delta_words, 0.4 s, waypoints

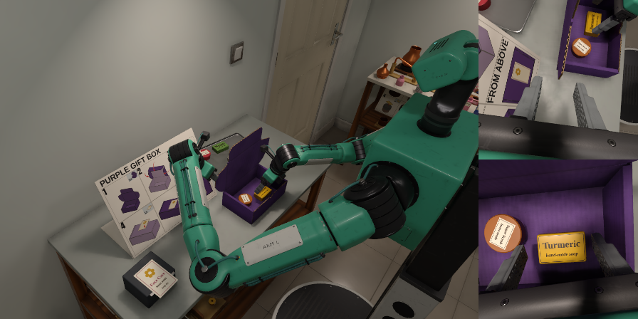R 187 1020 1037, -30 93 19, 56 1 83, 81. L -30 859 909, 36 81 47, 78 1 -63, 40. Base. Camera 1082, 6 65 76, 100 -9 0

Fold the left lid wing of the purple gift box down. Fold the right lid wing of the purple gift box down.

R right 5 up 65 near 3 ccw 20 tipleft 3 B500500500
